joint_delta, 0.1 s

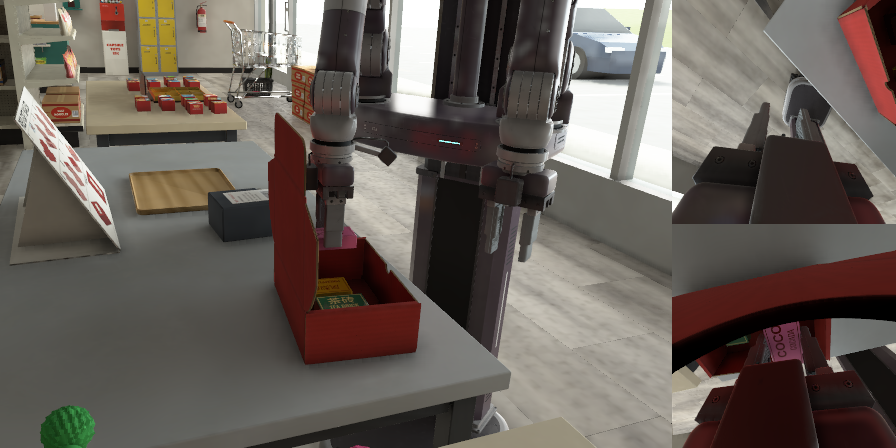R joints -27 34 30 83 0 33 68, 440 6 122, 0 0 -100, -65 -76 0, 44. L joints 16 14 35 112 -1 18 -15, 351 271 141, 0 0 -100, 1 -100 0, 40. Torso joints 759. Base. Camera 1186 529 472, -78 -53 -34, -58 82 4

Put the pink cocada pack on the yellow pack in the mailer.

R499504498494501496498497 L500500500500501500499500 B500500500
